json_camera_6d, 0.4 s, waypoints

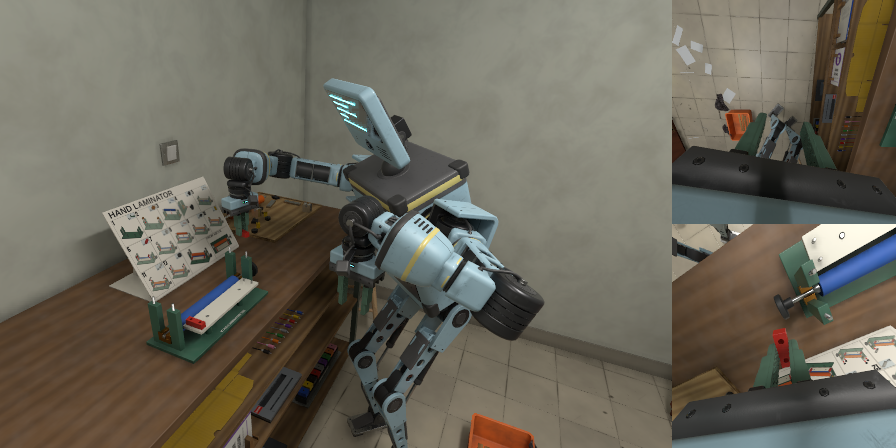R -307 22 1245, -5 91 41, -60 30 -74, 15. L 39 174 840, -5 91 41, -80 -28 53, 48. Base. Camera 719, 5 -91 -41
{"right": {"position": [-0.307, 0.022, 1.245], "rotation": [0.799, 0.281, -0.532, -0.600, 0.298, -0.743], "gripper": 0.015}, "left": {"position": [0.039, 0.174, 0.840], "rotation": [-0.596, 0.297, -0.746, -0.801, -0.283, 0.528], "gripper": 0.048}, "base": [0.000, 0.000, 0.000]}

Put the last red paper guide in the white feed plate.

{"right": {"position": [-0.264, 0.079, 1.120], "rotation": [0.921, 0.202, -0.332, -0.385, 0.354, -0.852], "gripper": 0.000}, "left": {"position": [0.039, 0.174, 0.840], "rotation": [-0.596, 0.297, -0.746, -0.801, -0.284, 0.527], "gripper": 0.048}, "base": [0.000, 0.000, 0.000]}
